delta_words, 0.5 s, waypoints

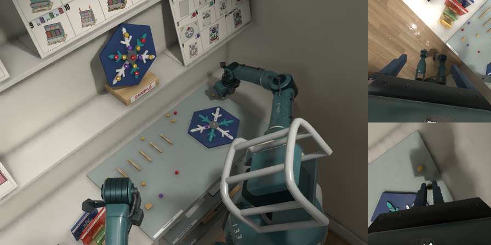R 170 1302 1237, -14 96 23, 87 0 50, 15. L -155 966 423, 0 100 0, 27 0 96, 110. Base. Camera 1354, -1 77 64, 100 1 0

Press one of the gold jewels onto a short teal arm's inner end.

R left 38 up 12 near 136 cw 30 close 15 L right 0 B500500500
